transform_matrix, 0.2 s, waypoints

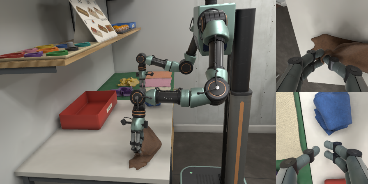R 485 -240 104, 0 0 -100, 1 100 0, 8, tips 0 -13 145, 12 12 147, -12 11 146. L 414 484 68, 6 25 -97, -22 -94 -25, 0, tips 0 10 146, 12 -4 147, -12 -4 146. Base. Camera 236 1326 630, 17 -93 -32, -98 -16 -7
right matrix: -1.000 0.011 0.001 0.485 0.011 1.000 -0.002 -0.240 -0.001 -0.002 -1.000 0.104; gripper: 0.008; thumb: 0.000 -0.013 0.145; index: 0.012 0.012 0.147; middle: -0.012 0.011 0.146
left matrix: 0.974 -0.220 0.060 0.414 -0.228 -0.942 0.245 0.484 0.002 -0.252 -0.968 0.068; gripper: 0.000; thumb: 0.000 0.010 0.146; index: 0.012 -0.004 0.147; middle: -0.012 -0.004 0.146
base: 0.000 0.000 0.000

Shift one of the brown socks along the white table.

right matrix: -1.000 0.011 0.001 0.485 0.011 1.000 0.000 -0.241 -0.001 0.000 -1.000 0.104; thumb: 0.000 -0.013 0.146; index: 0.012 0.012 0.146
left matrix: 0.973 -0.199 0.112 0.408 -0.229 -0.851 0.473 0.463 0.001 -0.486 -0.874 0.068; thumb: 0.000 -0.004 0.139; index: 0.012 0.007 0.142; middle: -0.012 0.005 0.142
